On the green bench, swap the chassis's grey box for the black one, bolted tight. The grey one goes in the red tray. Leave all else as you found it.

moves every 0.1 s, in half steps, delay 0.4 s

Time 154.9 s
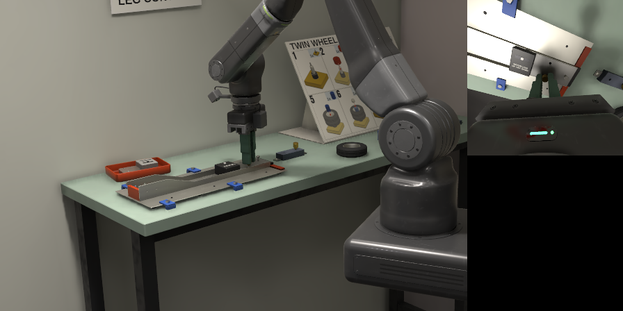C515 R502619694501600500547500588015e538491643

hold
R501498498500456500500
R501498498500412500500
R501498498500396500500
R501498498500394500500
R501498498499394502500
R501498498499394502500
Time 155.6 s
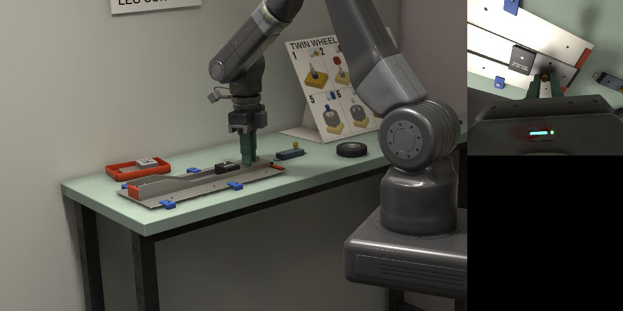C515 R502619694501600500535500594019e538492643

R503498499500394500500
R503498499500394500500
R501498498500394500500
R501500498500394500500
R501500498500396500500
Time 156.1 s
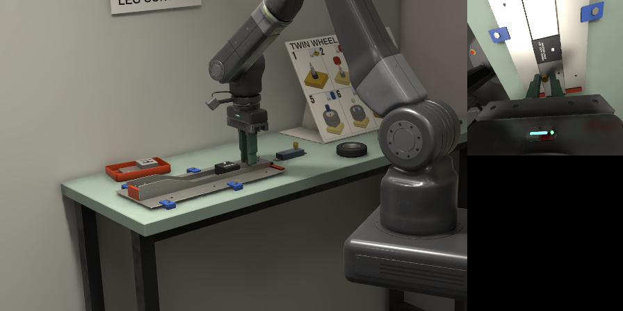C515 R502619694500600500441500580019e538491643

R501498498500396500500
R501498498500394500500
R501498498500394500500
R501498498500394500500
R503498499500394500500
